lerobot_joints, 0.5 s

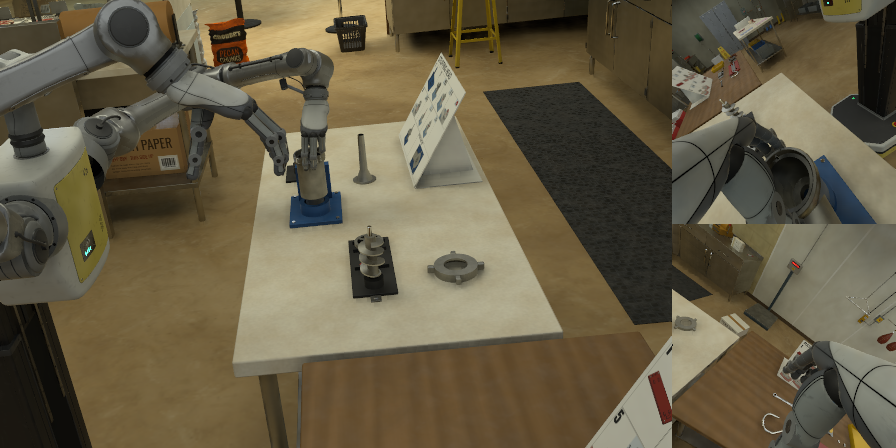R joints 1 134 28 99 123 -71 27, 524 -424 1390, 0 0 -100, 100 0 0, 104, tips 9 -10 133, 25 112 135, 7 113 135, -11 113 131. L joints 58 79 -42 91 120 -93 -61, 575 440 1046, -9 13 -99, 2 99 13, 70, tips 11 -3 134, 26 -91 135, 6 -87 135, -11 -46 60. Torso joints 711. Base. Camera 694 -1438 1794, -3 89 -45, 100 -1 -10
{"right_j1.pos": 1.0, "right_j2.pos": 133.6, "right_j3.pos": 27.8, "right_j4.pos": 98.7, "right_j5.pos": 122.8, "right_j6.pos": -70.8, "right_j7.pos": 27.3, "right_grip.pos": 100, "right_thumb_x.pos": 8.8, "right_thumb_y.pos": -9.9, "right_thumb_z.pos": 133.1, "right_index_x.pos": 24.9, "right_index_y.pos": 112.2, "right_index_z.pos": 134.9, "right_middle_x.pos": 6.5, "right_middle_y.pos": 112.7, "right_middle_z.pos": 135.3, "right_ring_x.pos": -11.4, "right_ring_y.pos": 113.1, "right_ring_z.pos": 131.3, "left_j1.pos": 58.2, "left_j2.pos": 79.2, "left_j3.pos": -42.1, "left_j4.pos": 90.5, "left_j5.pos": 120.4, "left_j6.pos": -93.1, "left_j7.pos": -61.2, "left_grip.pos": 67, "left_thumb_x.pos": 10.8, "left_thumb_y.pos": -3.3, "left_thumb_z.pos": 134.0, "left_index_x.pos": 26.5, "left_index_y.pos": -90.8, "left_index_z.pos": 135.2, "left_middle_x.pos": 6.2, "left_middle_y.pos": -87.4, "left_middle_z.pos": 135.3, "left_ring_x.pos": -11.3, "left_ring_y.pos": -46.3, "left_ring_z.pos": 60.0, "t1.pos": 710.5, "forward.pos": 0.0, "left.pos": 0.0, "turn_left.pos": 0.0}

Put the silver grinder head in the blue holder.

{"right_j1.pos": 1.3, "right_j2.pos": 133.4, "right_j3.pos": 27.7, "right_j4.pos": 98.9, "right_j5.pos": 122.7, "right_j6.pos": -70.9, "right_j7.pos": 27.3, "right_grip.pos": 100, "right_thumb_x.pos": 8.8, "right_thumb_y.pos": -9.9, "right_thumb_z.pos": 133.1, "right_index_x.pos": 24.9, "right_index_y.pos": 112.2, "right_index_z.pos": 134.9, "right_middle_x.pos": 6.5, "right_middle_y.pos": 112.7, "right_middle_z.pos": 135.4, "right_ring_x.pos": -11.4, "right_ring_y.pos": 113.0, "right_ring_z.pos": 131.4, "left_j1.pos": 57.4, "left_j2.pos": 79.2, "left_j3.pos": -42.2, "left_j4.pos": 91.3, "left_j5.pos": 119.8, "left_j6.pos": -92.3, "left_j7.pos": -61.1, "left_grip.pos": 53, "left_thumb_x.pos": 12.8, "left_thumb_y.pos": -33.3, "left_thumb_z.pos": 132.0, "left_index_x.pos": 24.7, "left_index_y.pos": -73.5, "left_index_z.pos": 133.4, "left_middle_x.pos": 6.1, "left_middle_y.pos": -72.8, "left_middle_z.pos": 131.7, "left_ring_x.pos": -11.2, "left_ring_y.pos": -45.5, "left_ring_z.pos": 60.6, "t1.pos": 711.0, "forward.pos": 0.0, "left.pos": -0.1, "turn_left.pos": 0.0}
